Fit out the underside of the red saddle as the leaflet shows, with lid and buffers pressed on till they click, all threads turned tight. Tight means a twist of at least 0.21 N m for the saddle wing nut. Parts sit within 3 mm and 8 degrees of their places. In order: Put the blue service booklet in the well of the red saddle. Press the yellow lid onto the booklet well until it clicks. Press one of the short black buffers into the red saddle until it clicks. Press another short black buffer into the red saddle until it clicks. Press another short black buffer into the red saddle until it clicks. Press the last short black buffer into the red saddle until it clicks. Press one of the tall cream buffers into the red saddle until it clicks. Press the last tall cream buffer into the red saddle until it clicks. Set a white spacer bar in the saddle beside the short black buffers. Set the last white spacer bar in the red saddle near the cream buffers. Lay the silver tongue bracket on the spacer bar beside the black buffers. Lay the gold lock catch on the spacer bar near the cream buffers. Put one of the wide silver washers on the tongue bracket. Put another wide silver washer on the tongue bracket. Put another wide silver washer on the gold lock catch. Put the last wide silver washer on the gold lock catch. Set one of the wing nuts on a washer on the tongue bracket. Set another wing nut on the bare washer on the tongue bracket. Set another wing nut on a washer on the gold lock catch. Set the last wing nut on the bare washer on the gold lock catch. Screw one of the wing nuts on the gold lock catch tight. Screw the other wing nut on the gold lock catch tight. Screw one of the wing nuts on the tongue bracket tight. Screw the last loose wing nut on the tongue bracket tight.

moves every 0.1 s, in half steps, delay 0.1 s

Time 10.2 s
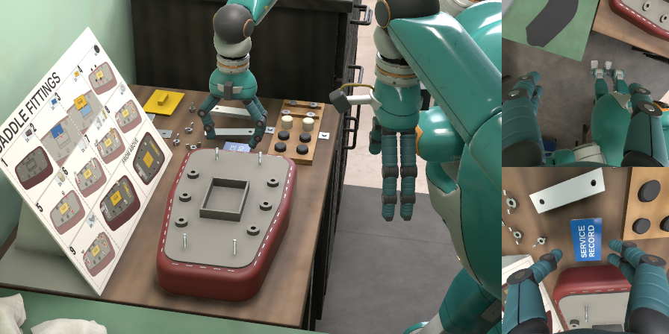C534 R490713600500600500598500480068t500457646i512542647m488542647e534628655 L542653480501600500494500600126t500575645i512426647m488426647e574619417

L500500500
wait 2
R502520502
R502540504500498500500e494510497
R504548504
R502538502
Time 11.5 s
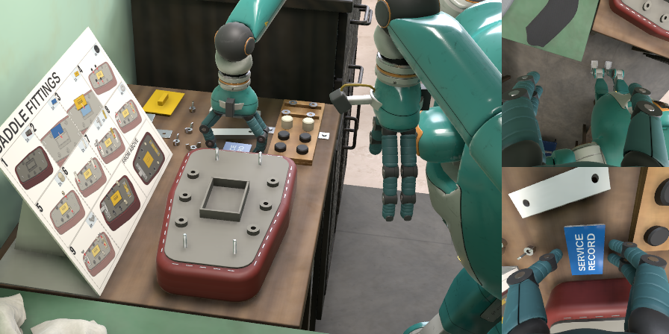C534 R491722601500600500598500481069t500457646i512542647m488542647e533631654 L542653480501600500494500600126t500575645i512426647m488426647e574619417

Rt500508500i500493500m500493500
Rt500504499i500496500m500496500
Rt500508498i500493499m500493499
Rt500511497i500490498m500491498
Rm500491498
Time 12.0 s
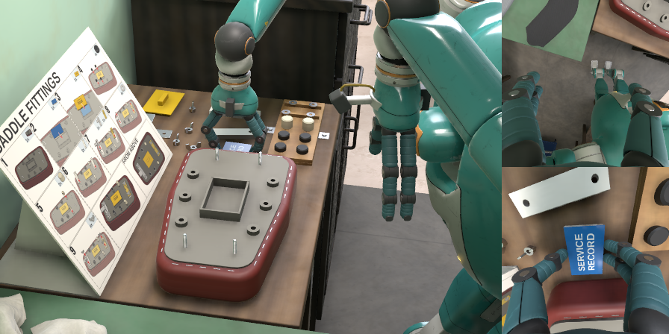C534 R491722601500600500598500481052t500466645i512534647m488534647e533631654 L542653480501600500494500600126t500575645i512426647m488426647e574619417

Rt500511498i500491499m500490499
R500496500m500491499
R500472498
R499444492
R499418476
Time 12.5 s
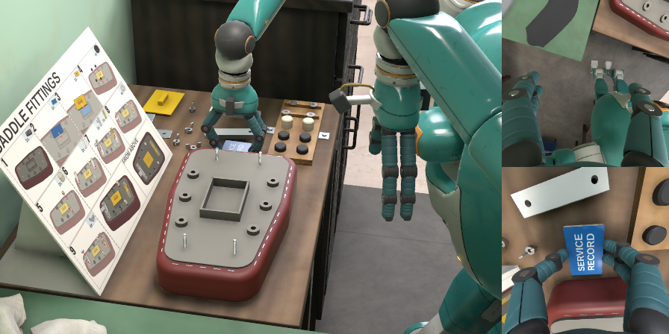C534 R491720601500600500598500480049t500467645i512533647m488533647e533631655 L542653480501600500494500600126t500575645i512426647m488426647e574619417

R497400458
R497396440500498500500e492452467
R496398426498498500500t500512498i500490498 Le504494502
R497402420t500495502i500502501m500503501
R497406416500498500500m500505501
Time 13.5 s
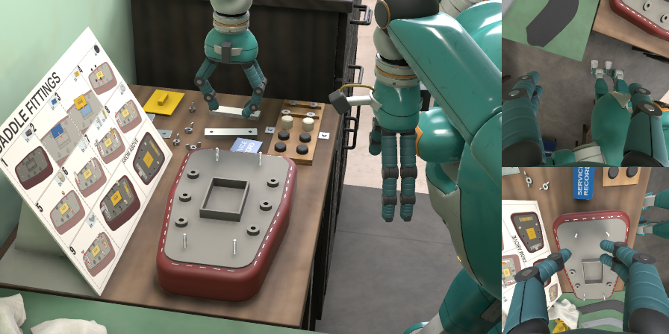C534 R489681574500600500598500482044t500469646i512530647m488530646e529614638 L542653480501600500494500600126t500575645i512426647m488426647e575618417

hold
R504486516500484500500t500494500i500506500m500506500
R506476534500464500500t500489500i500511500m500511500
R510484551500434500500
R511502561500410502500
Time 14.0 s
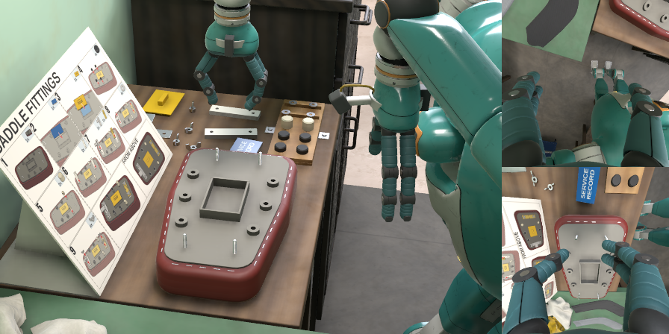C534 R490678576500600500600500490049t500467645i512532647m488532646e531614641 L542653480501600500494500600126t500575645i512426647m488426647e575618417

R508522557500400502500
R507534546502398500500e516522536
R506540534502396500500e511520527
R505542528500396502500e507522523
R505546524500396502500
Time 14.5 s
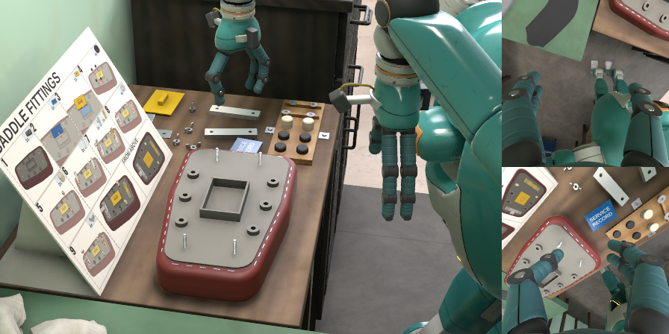C534 R492683591500600500566500575065t500458645i512540647m488540646e536620652 L542653480501600500494500600126t500575645i512426647m488426647e575618417

R504544522500396502500
R502546522502396502500
R502548520502396502500
R504550518500396500500e503520512
R504552518500398500500
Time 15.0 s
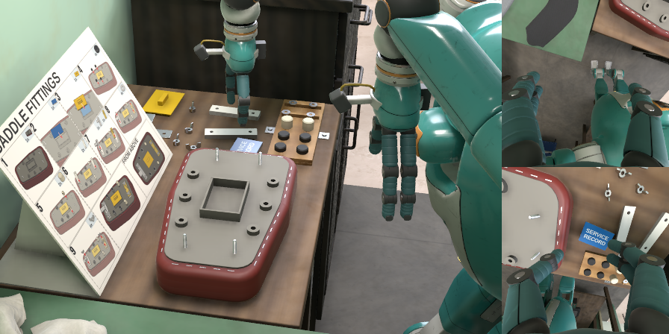C534 R493696597500600500476500597065t500458645i512541647m488540646e537628657 L542653480501600500494500600126t500575645i512426647m488426647e575619417

R502558520500398502500
R504562522500400502500
R502554520500420502500
R502542516500444500500
R503524510500470500500
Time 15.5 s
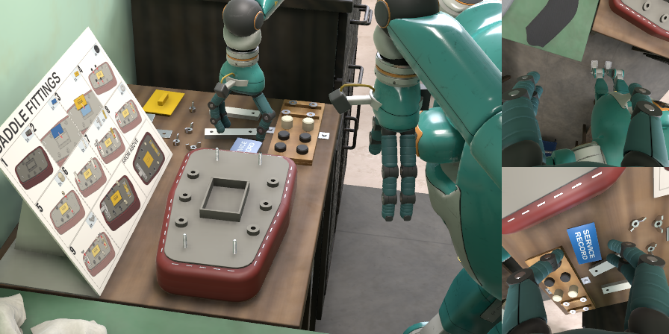C534 R494711602500600500410500543065t500458645i512541647m488540646e538635661 L542653480501600500494500600126t500575645i512426647m488426647e575619417

R500510502
R500502500e497492494
R500500500e497492494
hold
hold
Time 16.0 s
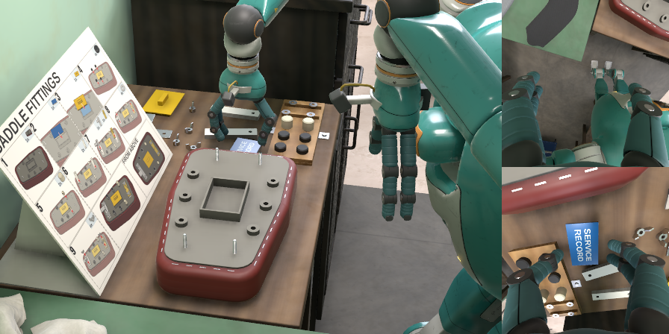C534 R495714603500600500405500530065t500458645i512541647m488540646e538635661 L542653480501600500494500600126t500575645i512426647m488426647e575618417

hold
R500516498
R501532494
R502536496
R500530498
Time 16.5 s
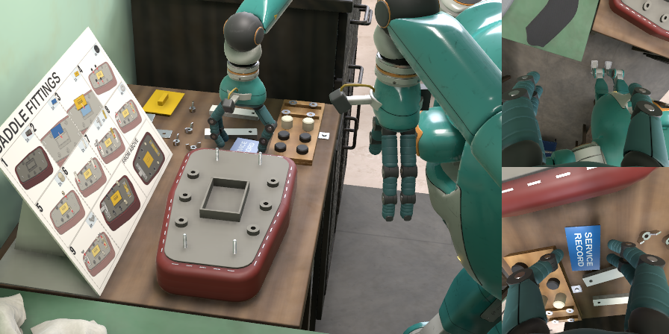C534 R495719602500600500405500530065t500458645i512541647m488540646e537637661 L542653480501600500494500600126t500575645i512426647m488426647e575618417

R500518500
R500506500
hold
hold
R500502500502498500500
R500504500
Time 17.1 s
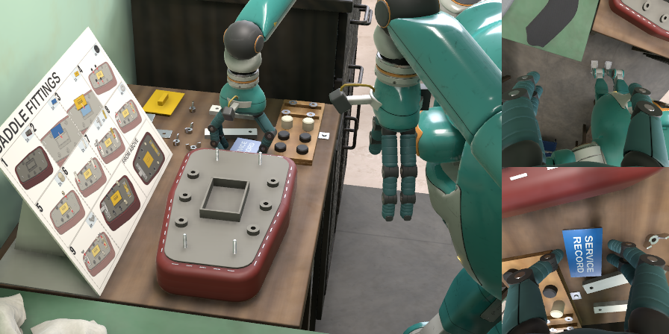C534 R495722602500600500405500530065t500458645i512541647m488540646e536639660 L542653480501600500494500600126t500575645i512426647m488426647e575618417

hold
hold
Rt500509500i500492500m500492500
R500502500t500502500i500498500m500498500
Rt500506500i500495500m500495500
Rt500510498i500491499m500492499
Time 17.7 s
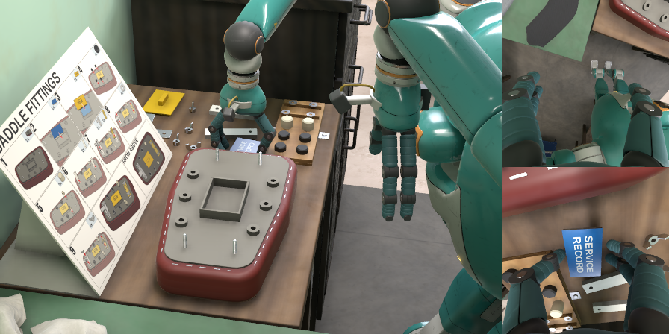C534 R495722602499600501405499530060t500461645i512539647m488538646e536639660 L542653480501600500494500600126t500575645i512426647m488426647e575618417

Rt500512498i500490499m500491499
Rt500511498i500490499m500491499
Rt500510499i500491499m500490499
Ri500490499
R502498500
R502476498t500510498
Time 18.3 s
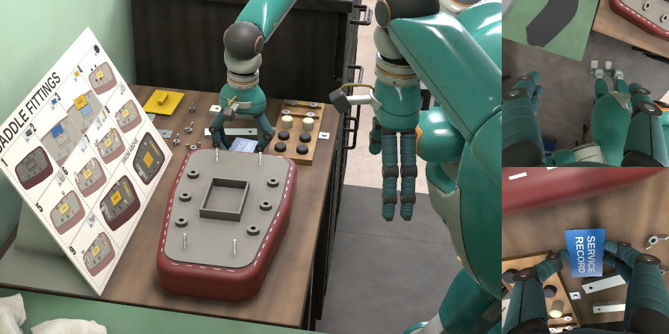C534 R495722602500600501405500530050t500467645i512534646m488533646e536639660 L542653480501600500494500600126t500575645i512426647m488426647e575618417

R499448492
R495422474500498500500
R495408456
R493406434500496500500e475460458
R491412420500494498500
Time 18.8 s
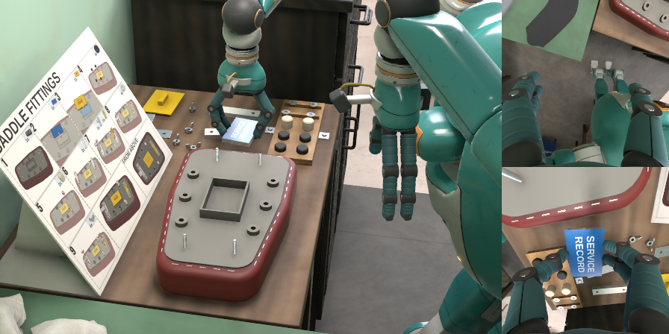C534 R494704596500600501404500529049t500467645i512533647m488533646e535633658 L542653480501600500494500600126t500575645i512426647m488426647e575618417

R490418413500492498500
R490426409500492500500
R489436399498492500500
R488454391498492500500e462476408
R488488387500494500500
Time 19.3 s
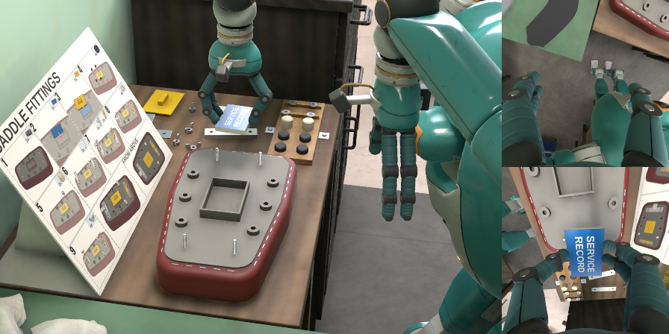C534 R491684570500600500402500522049t500467645i512533647m488533646e526625640 L542653480501600500494500600126t500575645i512426647m488426647e575618417

R488516387500494500500
R489538399500494500500
R491544415
R493540438498498500500
R496530460498498500500
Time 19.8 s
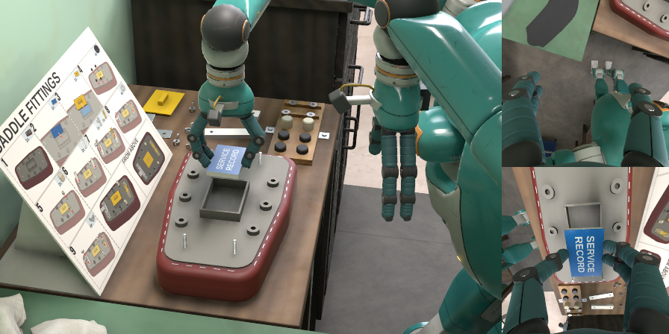C534 R488691544501600501401501517049t500467645i512533647m488533646e517627614 L542653480501600500494500600126t500575645i512426647m488426647e575618417

R498516480
hold
hold
hold
hold
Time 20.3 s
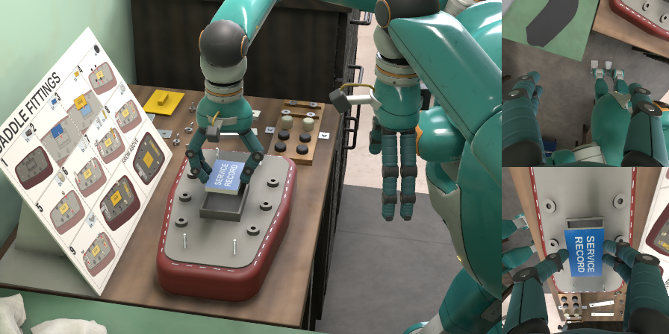C534 R488694540501600500401501516049t500467645i512533647m488533646e516630609 L542653480501600500494500600126t500575645i512426647m488426647e575618417

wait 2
R498508498
R498518498500498500500
R498526496
R498526496500498498500
R498524498
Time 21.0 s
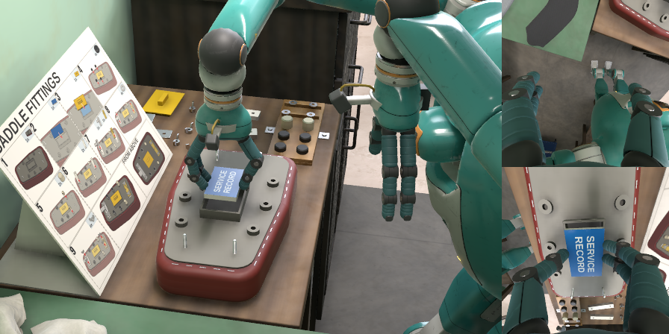C534 R487698539501600500401501515049t500467645i512533647m488533646e515632609 L542653480501600500494500600126t500575645i512426647m488426647e575618417

R500522500
R500514500
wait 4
Rt500506499i500496500m500496500
Rt500501500i500500501m500500501
Rt500498500i500502500m500502500
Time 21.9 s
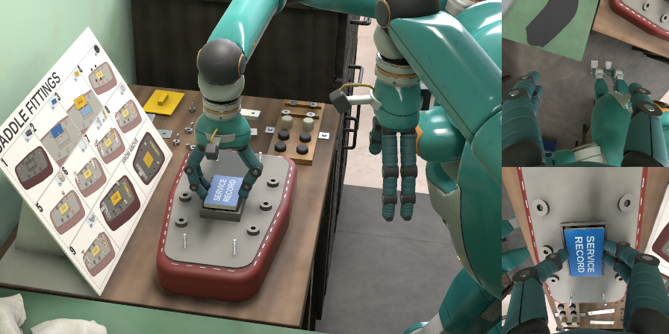C534 R487701539501600500401501515049t500467645i512533647m488533646e515634609 L542653480501600500494500600126t500575645i512426647m488426647e575618417

Rt500497500i500503500m500503500
Rt500497500i500504500m500505500
Rt500496500i500504500
Rm500503500
hold
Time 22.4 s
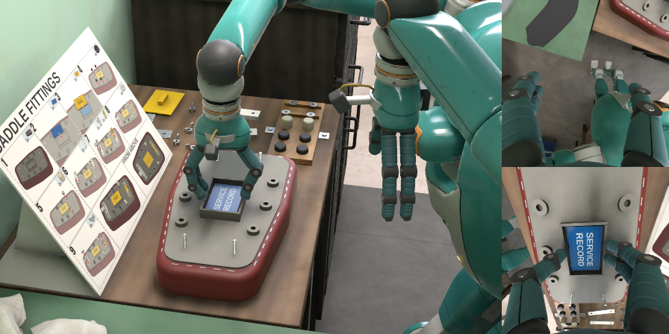C534 R487702539501600500401501515057t500462646i512537647m488537647e515634609 L542653480501600500494500600126t500575645i512426647m488426647e575618417

hold
hold
R496480515502506500500t500504500i500496500m500496500
R488460536502518500500t500512500i500488500m500488500
R477462569500538500500t500512500i500488500m500488500e512470555
R471480598498558500500t500512500i500488500m500488500e517478579
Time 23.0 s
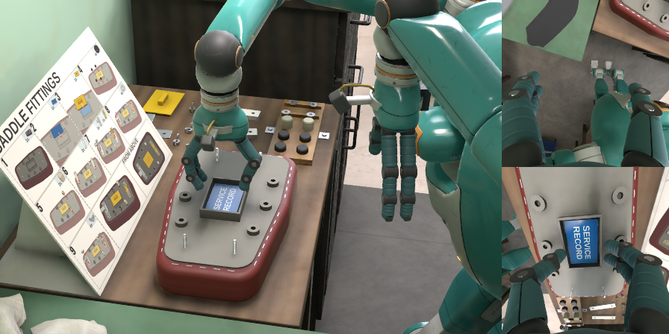C534 R486697543501600501402501521054t500464646i512535647m488535647e515632611 L542653480501600500494500600126t500575645i512426647m488426647e575618417

R462490615498576500500t500504499i500496499m500497499e522486588
R461496621500588498500t500516495i500487496m500488497
R463500621500596498500t500503500i500497500m500497500
R465500617500602500500t500514496i500489497m500489497
R464500613500604500500t500497502i500501501m500501501
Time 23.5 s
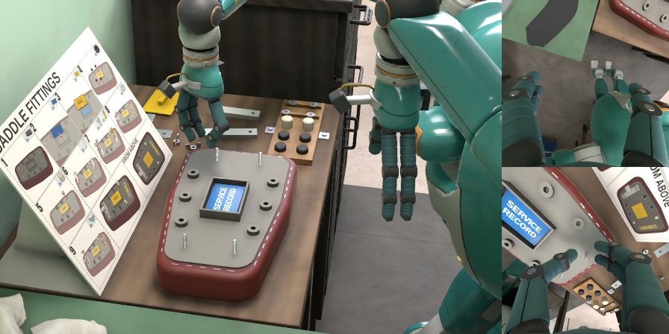C534 R478694569501600499433502574025t500480644i512521645m488521645e521628633 L542653480501600500494500600126t500575645i512426647m488426647e575618417

R466500608500604500500t500507498i500494499m500494499e530490551
R465500606500604500500t500494503i500503502m500503502
R465498606500604500500t500496502
R468502608498604500500
R466504608498606500500
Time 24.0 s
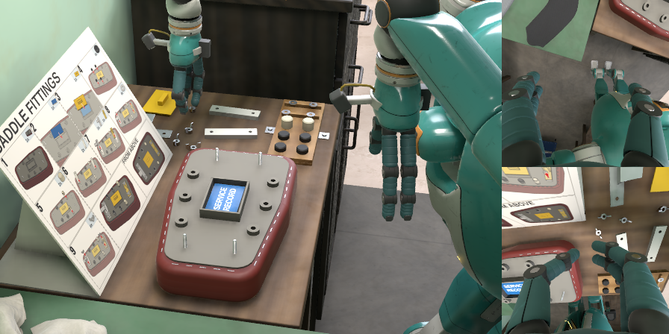C534 R467694602499600498533502594020t500481645i512518646m488518646e528627647 L542653480501600500494500600126t500575645i512426647m488426647e575618417

R464512611500604500500
R464522613500602500500
R464534613500598502500e501514508
R466544608500592502500
R469552598500578502500
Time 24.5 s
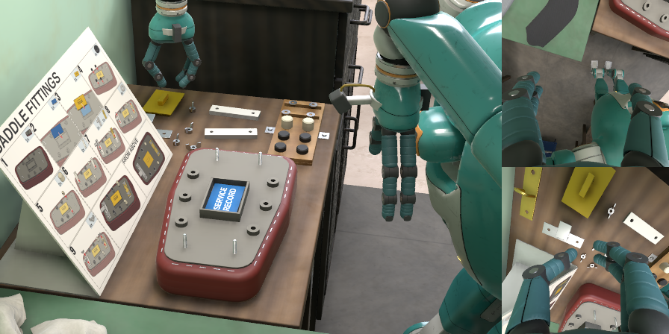C534 R458699632497600500596503527024t500479646i512520647m488520646e531631652 L542653480501600500494500600126t500575645i512426647m488426647e575618417

R473554585500562502500
R481544562500540500500
R486530540500524500500
R492516517
hold
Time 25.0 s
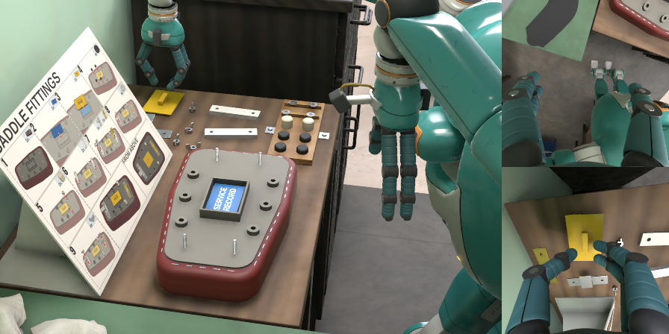C534 R451711652497600501597503477024t500479646i512520647m488520646e527640650 L542653480501600500494500600126t500575645i512426647m488426647e575618417

R500500500
hold
hold
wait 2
R500518498
R501534494502502502500
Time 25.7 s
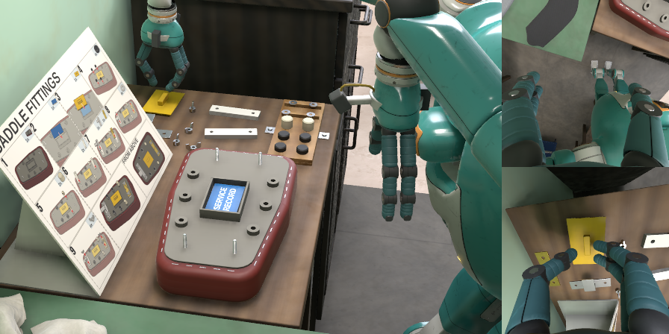C534 R451712653496600501597504476024t500479646i512520647m488520646e527641649 L542653480501600500494500600126t500575645i512426647m488426647e575618417

R502540496
R500532500
R500520500
hold
hold
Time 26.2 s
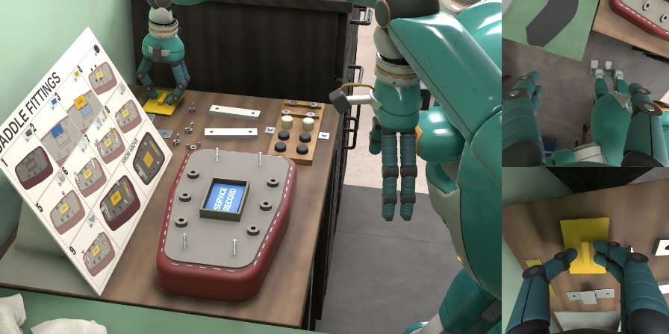C534 R451719652496600502597505475024t500479646i512520646m488520646e527644649 L542653480501600500494500600126t500575645i512426647m488426647e575618417

hold
Rt500504500i500496500m500496500
Rt500505500i500495500
R500502500t500505500m500496500
Rt500505500i500495500m500495500
Rt500501500i500495500
Ri500495500m500495500
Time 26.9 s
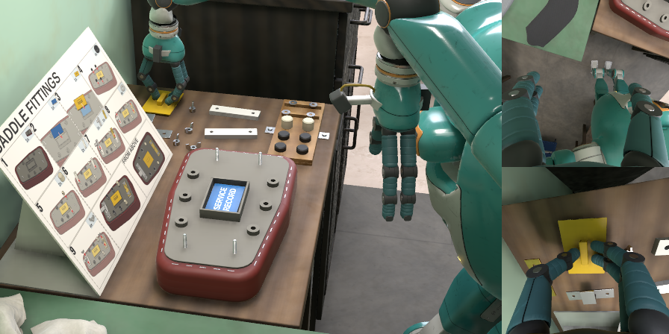C534 R451720652496600502597505475015t500484646i512515646m488516646e527644650 L542653480501600500494500600126t500575645i512426647m488426647e575618417

Ri500495500m500495500
Ri500495500m500495500
Ri500495500m500495500
Rt500507497i500496498m500496498
Rt500522490i500486493m500487493
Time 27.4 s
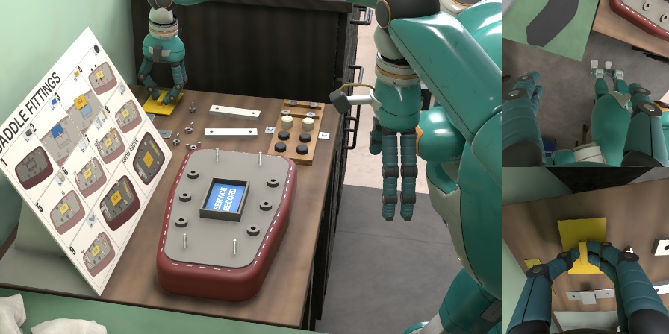C534 R451720652496600502597505475010t500483646i512509647m488510647e527644650 L542653480501600500494500600126t500575645i512426647m488426647e575618417

Rt500534480i500477487m500478487
Rt500536477i500474485m500474485
Rt500534478
hold
hold
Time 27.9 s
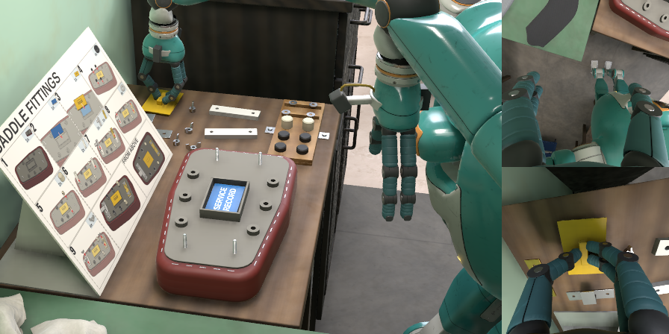C534 R451720652496600502597505475006t500486645i512509646m488509646e527644650 L542653480501600500494500600126t500575645i512426647m488426647e575618417

R508480485t500533479
R519456470
R533436448500498500500
R544428429
R551424416
